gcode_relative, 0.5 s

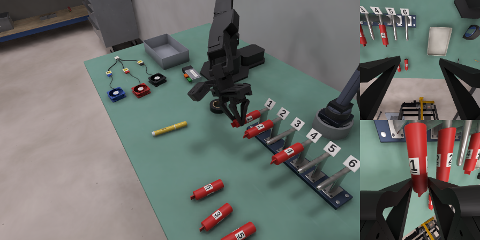R 285 -102 98, 1 50 -87, 2 87 50, 22. L 278 205 303, 1 2 -100, 2 100 2, 66. Camera 620 271 566, -29 -68 -68, -88 47 -9

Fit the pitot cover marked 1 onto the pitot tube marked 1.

T1 G91 G1 X-3.8 Y0.9 Z0.0 A-0.1 B0.5 C0.3 S38.4
